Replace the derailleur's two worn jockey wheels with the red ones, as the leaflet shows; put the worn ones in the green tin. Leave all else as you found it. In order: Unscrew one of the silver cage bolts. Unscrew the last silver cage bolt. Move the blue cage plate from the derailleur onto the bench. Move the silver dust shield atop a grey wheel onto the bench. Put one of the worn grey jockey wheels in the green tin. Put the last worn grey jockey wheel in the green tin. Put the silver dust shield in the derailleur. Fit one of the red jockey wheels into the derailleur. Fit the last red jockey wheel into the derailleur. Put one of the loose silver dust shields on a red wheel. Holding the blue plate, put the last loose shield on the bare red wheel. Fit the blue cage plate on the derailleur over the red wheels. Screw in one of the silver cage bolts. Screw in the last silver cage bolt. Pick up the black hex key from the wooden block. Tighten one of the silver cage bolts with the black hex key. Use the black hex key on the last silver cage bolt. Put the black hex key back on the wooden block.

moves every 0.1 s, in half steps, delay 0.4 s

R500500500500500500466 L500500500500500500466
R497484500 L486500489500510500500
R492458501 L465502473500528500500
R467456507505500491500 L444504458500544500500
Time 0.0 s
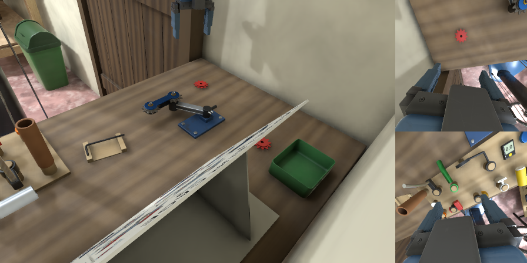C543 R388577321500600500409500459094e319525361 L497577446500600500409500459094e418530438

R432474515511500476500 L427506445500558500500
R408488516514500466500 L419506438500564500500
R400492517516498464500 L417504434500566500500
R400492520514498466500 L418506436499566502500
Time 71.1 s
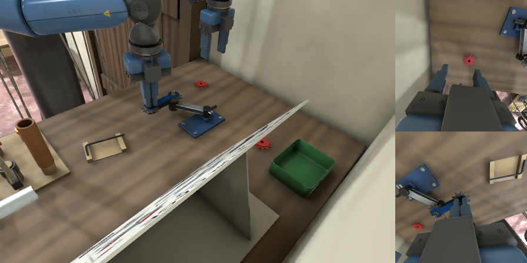C543 R473596380500600500423500436007e393540380 L514588435500600500427500432062e438544455

R499502504502382501500
R499502504502382501500
R499502504500382500500
R499502504500380500500
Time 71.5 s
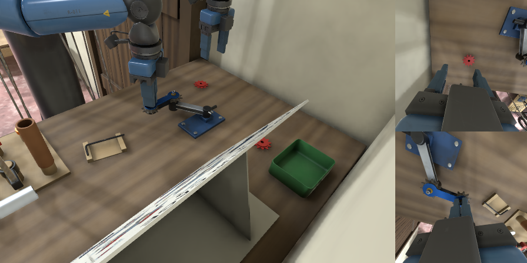C543 R473596380500600500501500400007e393540380 L514588435500600500427500432062e438544455

R499502504502380501500
R499502504502382501500
R499502504502382501500
R499502504502382501500
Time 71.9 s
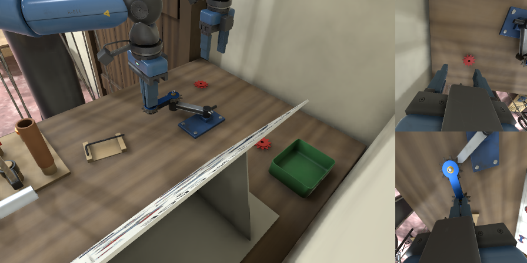C543 R473596380500600499578499438007e393540380 L514588435500600500427500432062e438544455

R499502504502382501500
R499502504502380501500
R499502504503380500500
R499502504503390500523
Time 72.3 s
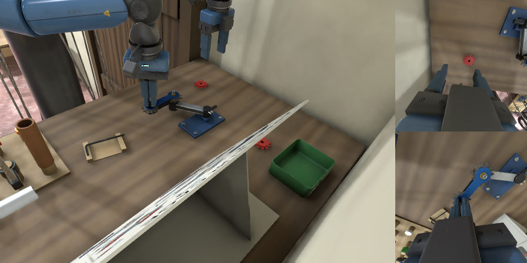C543 R473596380500600499598500522007e393540380 L514588435500600500427500432062e438544455

R499502504500428500500
R499502504500476500500
R498502503502538501500
R498502503502590501500
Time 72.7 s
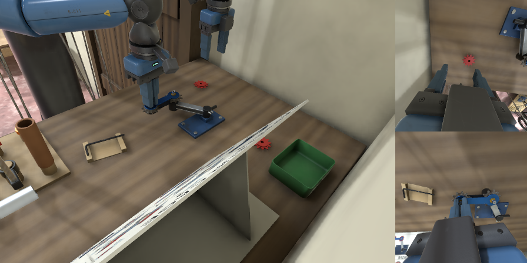C543 R473596380500600500544500590007e393540380 L514588435500600500427500432062e438544455

R499500502500612500500
R500500500500616500500
R500498500500618500500
R500498500500618500500
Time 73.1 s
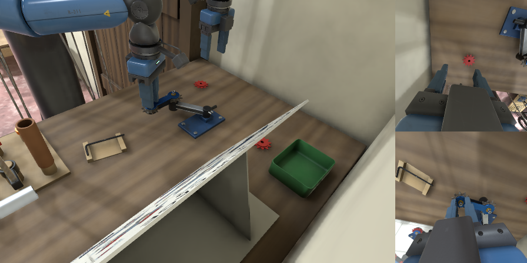C543 R473596380500600500547500588030e393540380 L514588436500600500427500432062e438544455

R500500500500616500500
R500500500500616500500
R500500500500616500500
R500500500500616500500
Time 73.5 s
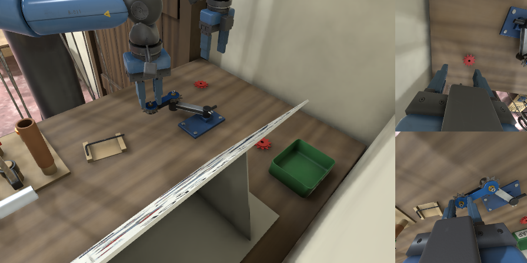C543 R473596380500600500598500519030e393540380 L514588436500600500427500432062e438544455

R500500500499616502500
R500500500499616502500
R500498500500618500500
R500498500500616500500
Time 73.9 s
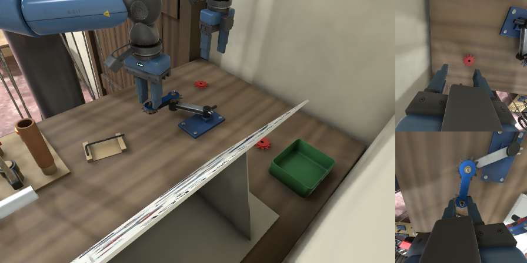C543 R473596380500600500576500435030e393540380 L514588436500600500427500432062e438544455

R498500499500616500500
R500500500500616500500
R500500500500616500500
R500500500500616500500
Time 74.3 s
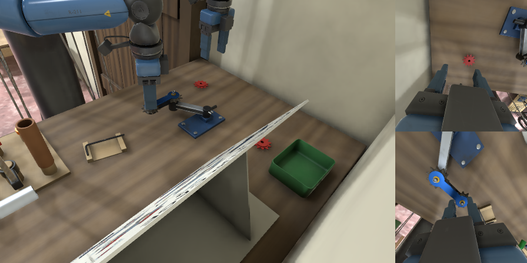C543 R473596380500600500497500400030e393540380 L514588436500600500427500432062e438544455

R500500500500618500500
R500500500500616500500
R500498500500616500500
R500498500500616500500
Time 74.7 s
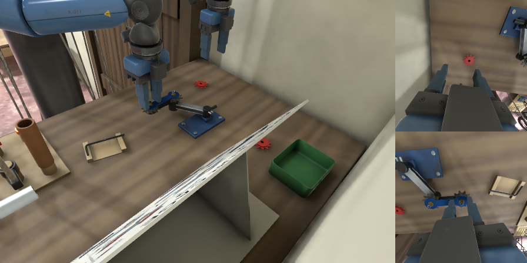C543 R473596380500600500420500440030e393540380 L514588436500600500427500432062e438544455

R500500500500616500500
R499500502500616500470
R499500502500618500500
R500500500500608500500
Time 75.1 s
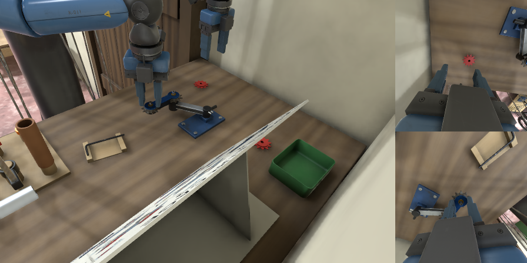C543 R473596380500600500403500525030e393540380 L514588436500600500427500432062e438544455

R498500499499566502500
R497500500499522502500
hold
R498500503500500500500
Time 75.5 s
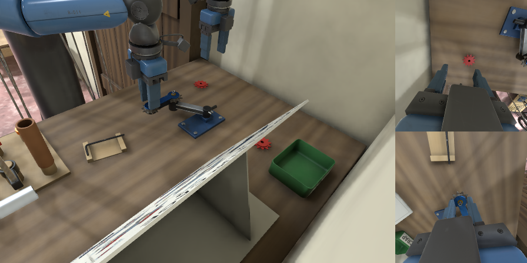C543 R473596380500600501459499591017e393540380 L514588436500600500427500432062e438544455

hold
hold
R498500503500448500500
R498500503500398500500
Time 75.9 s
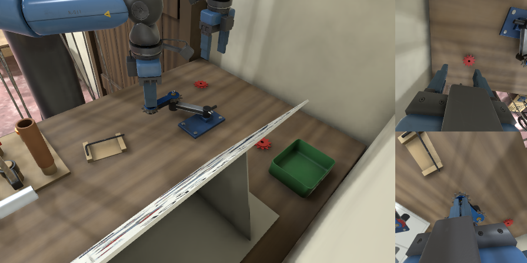C543 R473596380500600500477500597007e393540380 L515588435500600500427500432062e438544455

R498500503502384501500
R498500503502382501500
R498500503500380500500
R498500503500380500500
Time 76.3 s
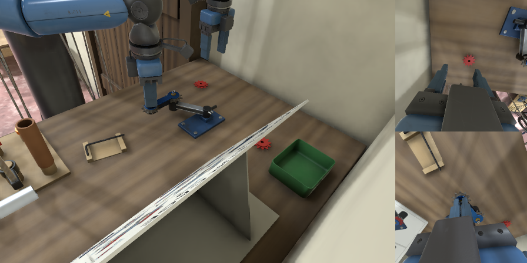C543 R473596380500600500453500588007e393540380 L514588435500600500427500432062e438544455

R498500503502380501500
R498500503502382501500
R498500503500380500500
R498500503500380500500
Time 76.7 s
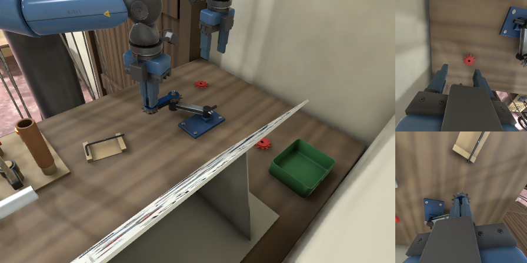C543 R473596380500600500402500519007e393540380 L514588435500600500427500432062e438544455

R498500503502382501500
R499500504502380501500
R499500504500380500500
R499500504500380500500
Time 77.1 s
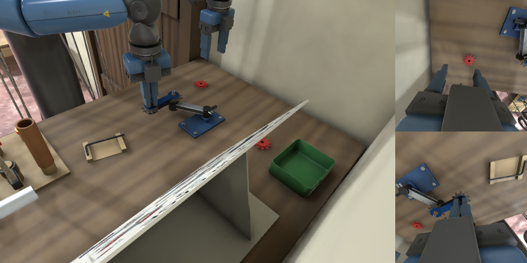C543 R473596380500600500424500435007e392540380 L514588435500600500427500432062e438544455

R499500504500380500500
R499500504500382500500
R499500504502382501500
R499500504502380501500
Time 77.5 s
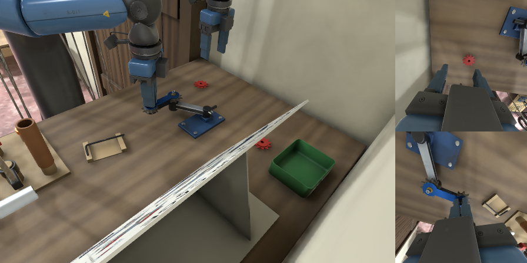C543 R473596380500600500503500400007e392540380 L514588435500600500427500432062e438544455

R499500504500380500500
R498500506500380500500
R498500506502382501500
R498500506502380501500
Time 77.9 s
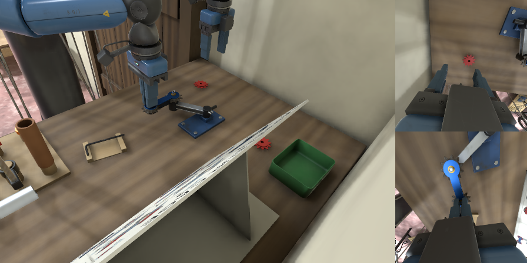C543 R473596380500600500580500440007e393540380 L514588435500600500427500432062e438544455

R498498506503380500500
R498496506503382500500
R496494505500380500500
R496494505500388500500
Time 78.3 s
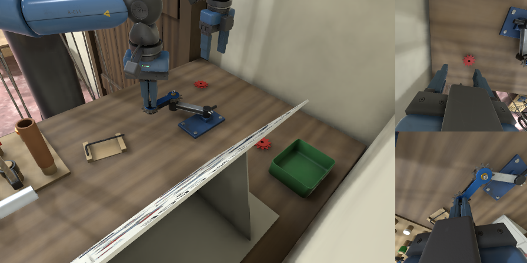C543 R473596379500600500597500525007e393540380 L514588435500600500427500432062e438544455

R496496505502432501500
R496498505502474501500
hold
hold
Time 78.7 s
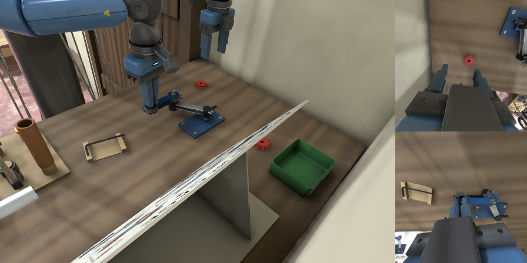C543 R473596380500600499541500591007e393540380 L514588435500600500427500432062e438544455

R498502503
R498504503502500501519
R498504503
hold
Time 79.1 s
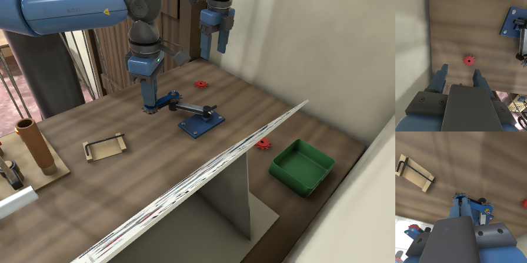C543 R473595380500600500522500597007e393540380 L514588435500600500427500432062e438544455

R498502503
R499500502500498500500
hold
R500498500500502500504
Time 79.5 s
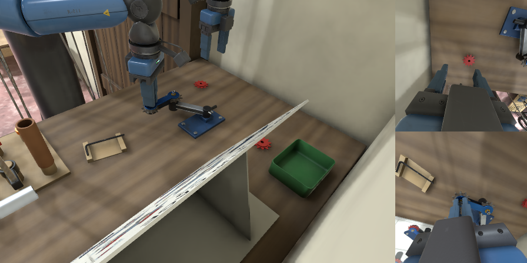C543 R473596380500600500523500597023e393540380 L514588436500600500427500432062e438544455

R502486501500510500500
R505474504500526500500
R508480506500558500500
R508494509500588500500
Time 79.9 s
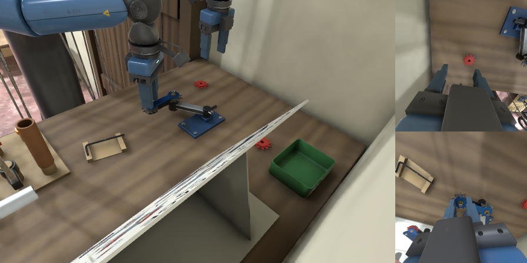C543 R472596380500600500523500597030e392540380 L514588436500600500427500432062e438544455

R511500511500602500500
R513498510500604500500
R513498510500606500500
R511500511500606500500
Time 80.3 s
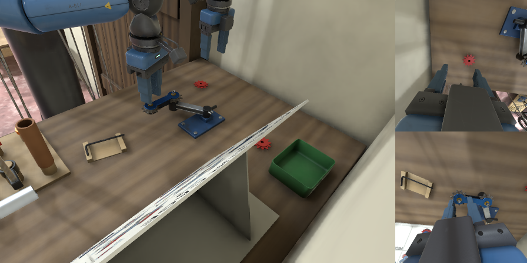C543 R474593381500600500561500579030e394540380 L514588436500600500427500432062e438544455

R511500511500606500500
R513498510500604500500
R511500509500600500500
R508502509500590500500
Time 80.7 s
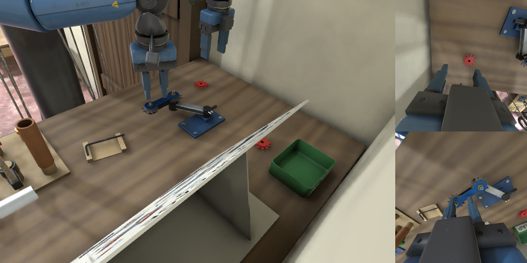C543 R477593384500600500599500510030e397539381 L514588436500600500427500432062e438544455

R507508508500562500500
R505518504500532500500
R502524501500512500500
R498524499500504500470
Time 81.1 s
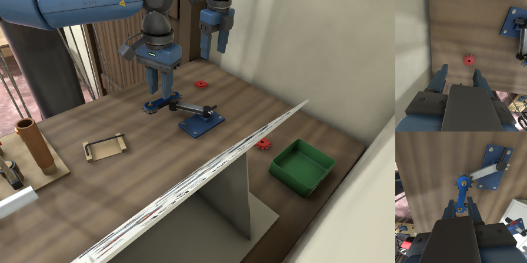C543 R479593386500600500579500439030e399538381 L514588436500600500427500432062e438544455

R498516499
hold
hold
hold
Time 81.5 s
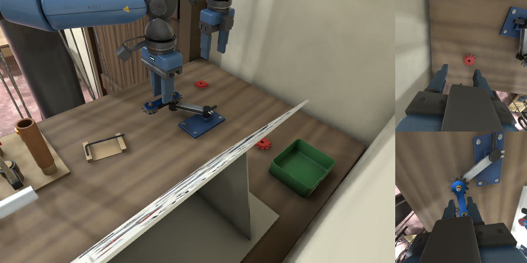C543 R480597386500600500569500428030e400538382 L514588436500600500427500432062e438544455

hold
hold
hold
R499492502
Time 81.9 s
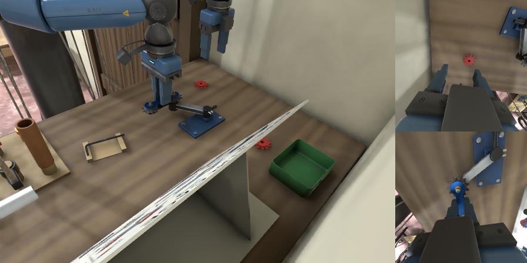C543 R480598386500600500569500428017e400538382 L514588436500600500427500432062e438544455

R499486502
R499484502
R499484502
R496474502
R486464502
R459474506
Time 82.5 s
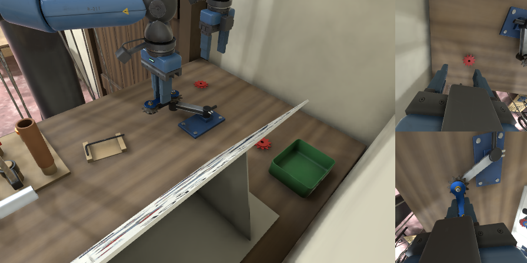C543 R479596386500600500569500428017e400538382 L514588435500600500427500432062e438544455

R433492514
R418500517
R418504517
R426520516
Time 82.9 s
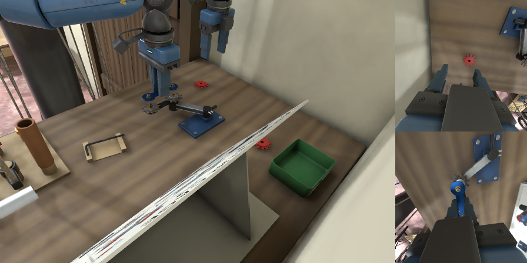C543 R477590387500600500569500428017e396539382 L514588436500600500427500432062e438544455

R442540513
R465558506
R486570502
R496564502
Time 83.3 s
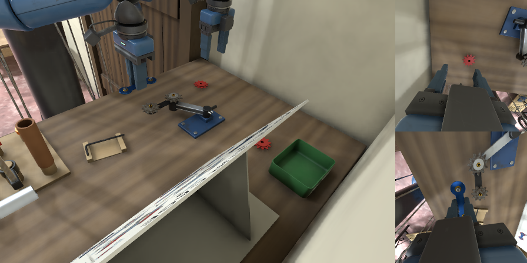C543 R460591391501600500569499428017e379543381 L514587436500600500427500432062e438544455

R499550502
R500534500
R500524500
R500516500
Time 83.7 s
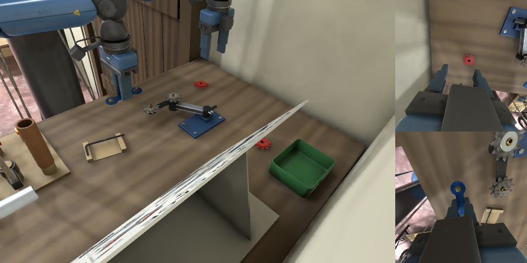C543 R453604392500600500569500428017e374544381 L514588436500600500427500432062e438544455

R500514500
hold
R500502500
hold
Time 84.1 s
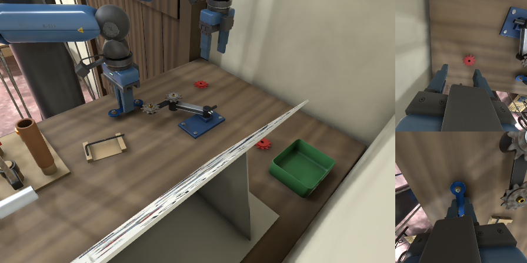C543 R453612392500600500569500428017e375544381 L514588436500600500427500432062e438544455

hold
R499500502500500500511
hold
hold
